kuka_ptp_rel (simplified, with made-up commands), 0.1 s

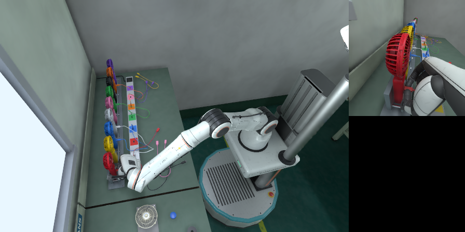R joints -12 56 66 145 -75 -6, 847 -22 61, 49 -14 -86, -20 -98 4, 0, tips 23 55 152, 26 81 156, 9 64 89, -14 61 79, -31 59 72. Torso joints 479. Base. Camera 663 539 1137, -15 -62 -77, -97 25 -1

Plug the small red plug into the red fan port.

PTP_REL {A1 -0.04, A2 -0.26, A3 0.54, A4 -0.16, A5 0.16, A6 0.23}
SET_thumb({thumb_x -0.3, thumb_y -3.9, thumb_z 2.4})
SET_index({index_x -0.7, index_y 3.1, index_z 3.0})
